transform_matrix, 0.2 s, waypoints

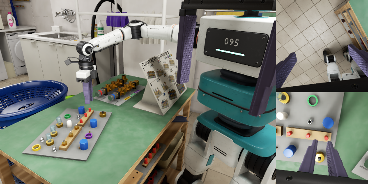R 459 -508 894, 2 -1 -100, -68 -73 0, 22. L 474 182 1207, 0 0 -100, 0 -100 0, 128. Base. Camera 737 354 1328, -51 -76 -41, -83 55 1
right matrix: 0.732 -0.681 0.022 0.459 -0.681 -0.732 -0.014 -0.508 0.026 -0.005 -1.000 0.894; gripper: 0.022
left matrix: 1.000 0.000 0.002 0.474 0.000 -1.000 0.000 0.182 0.002 0.000 -1.000 1.207; gripper: 0.128
base: 0.000 0.000 0.000

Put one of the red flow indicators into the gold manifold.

right matrix: 0.741 -0.672 0.003 0.457 -0.672 -0.741 0.002 -0.522 0.001 -0.003 -1.000 0.879
left matrix: 1.000 0.000 0.001 0.474 0.000 -1.000 0.000 0.183 0.001 0.000 -1.000 1.207
